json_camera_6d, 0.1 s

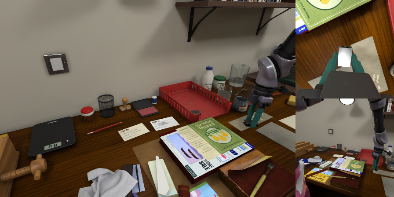R 448 100 712, -2 88 48, 4 -48 88, 31. Camera 1258, 0 -88 -48
{"arm": {"position": [0.448, 0.100, 0.712], "rotation": [-0.999, -0.037, 0.023, 0.038, -0.479, 0.877], "gripper": 0.031}}

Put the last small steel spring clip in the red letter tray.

{"arm": {"position": [0.428, 0.065, 0.725], "rotation": [-0.984, -0.103, 0.145, 0.177, -0.471, 0.864], "gripper": 0.001}}
